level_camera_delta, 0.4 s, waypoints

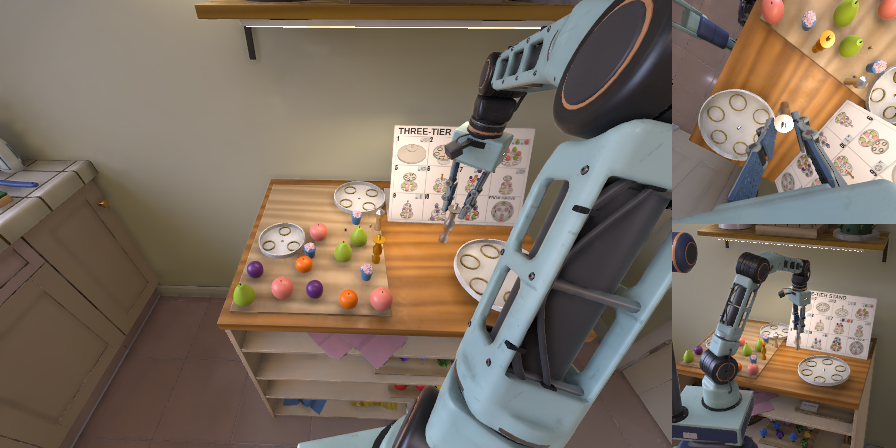R 283 412 518, -1 100 0, -74 -1 68, 29. Base. Camera 619, 0 67 74, 100 0 0

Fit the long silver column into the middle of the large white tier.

R607500442500509500471
